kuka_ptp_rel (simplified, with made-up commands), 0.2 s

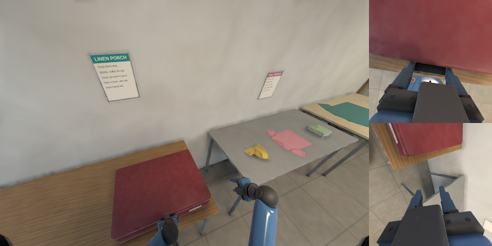R joints 24 -11 129 23 -89 -126, 447 -282 316, 57 18 -80, 76 24 60, 45. L joints -43 -21 107 -25 -75 68, 333 98 133, 42 16 -89, 35 -94 0, 80. Torso joints 837. Base. Head 0 38. Camera 113 0 1017, 79 0 -61, 0 -100 0

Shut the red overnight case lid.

R: PTP_REL {A1 0.16, A2 -0.40, A3 0.53, A4 0.11, A5 -0.04, A6 -0.12}
L: PTP_REL {A1 -0.24, A2 -0.48, A3 1.28, A4 0.01, A5 -0.76, A6 -0.10}
L: GRIP(74.5)
